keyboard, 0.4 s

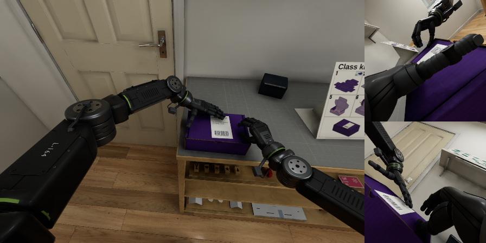R 217 438 380, -29 63 72, -19 -78 60, 18, tips 13 26 103, 18 57 105, 4 56 105, -10 57 102, -23 59 92. L 86 483 466, 22 98 -2, -97 22 11, 81, tips 103 -2 27, 23 -121 81, 4 -129 86, -15 -121 82, -33 -104 70. Base. Head 6 46. Camera 530, 0 72 69, 100 0 0

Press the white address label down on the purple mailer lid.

R> z31 thumb 1 4 1 L> d7 s32 middle -2 0 -1
